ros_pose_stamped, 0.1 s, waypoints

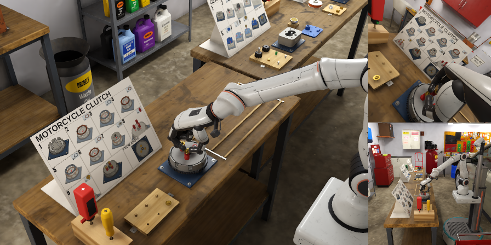R 613 187 95, 4 1 -100, 97 25 4, 2, tips 24 48 154, 26 80 157, 9 63 93, -14 60 83, -31 58 76. Base. Camera -9 1026 1108, 46 -61 -65, -80 -61 0
pose: {position: {x: 0.6129, y: 0.1872, z: 0.0954}, orientation: {x: 0.613, y: 0.790, z: 0.016, w: 0.011}}
gripper: {position: 0.0016}
thumb: {thumb_x: 0.0244, thumb_y: 0.0485, thumb_z: 0.1544}
index: {index_x: 0.0262, index_y: 0.0796, index_z: 0.1566}
middle: {middle_x: 0.0095, middle_y: 0.0630, middle_z: 0.0935}
ring: {ring_x: -0.0138, ring_y: 0.0598, ring_z: 0.0832}
little: {little_x: -0.0308, little_y: 0.0581, little_z: 0.0757}
base: {forward: 0.0000, left: 0.0000, turn_left: 0.000}

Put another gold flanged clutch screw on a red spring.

pose: {position: {x: 0.6128, y: 0.1871, z: 0.0907}, orientation: {x: 0.614, y: 0.789, z: 0.016, w: 0.013}}
gripper: {position: 0.0008}
thumb: {thumb_x: 0.0247, thumb_y: 0.0495, thumb_z: 0.1538}
index: {index_x: 0.0262, index_y: 0.0781, index_z: 0.1562}
middle: {middle_x: 0.0094, middle_y: 0.0630, middle_z: 0.0934}
ring: {ring_x: -0.0139, ring_y: 0.0600, ring_z: 0.0829}
little: {little_x: -0.0304, little_y: 0.0581, little_z: 0.0757}
